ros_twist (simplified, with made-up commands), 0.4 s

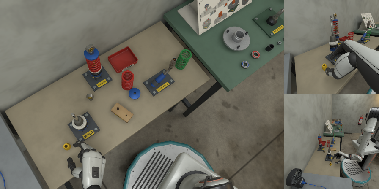R 552 146 76, 71 3 -70, 24 -95 21, 26, tips 21 33 176, 22 99 178, 9 61 106, -14 57 94, -30 55 85. Camera 343 91 1092, 11 -31 -94, -82 -56 9

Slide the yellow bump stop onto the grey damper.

twist: {linear: {x: 0.014, y: -0.002, z: -0.015}, angular: {x: 0.00, y: 0.00, z: 0.00}}
gripper: {position: 0.026}
thumb: {thumb_x: 0.000, thumb_y: 0.000, thumb_z: 0.000}
index: {index_x: 0.000, index_y: 0.000, index_z: 0.000}
middle: {middle_x: 0.000, middle_y: 0.000, middle_z: 0.000}
ring: {ring_x: 0.000, ring_y: 0.000, ring_z: 0.000}
little: {little_x: 0.000, little_y: 0.000, little_z: 0.000}
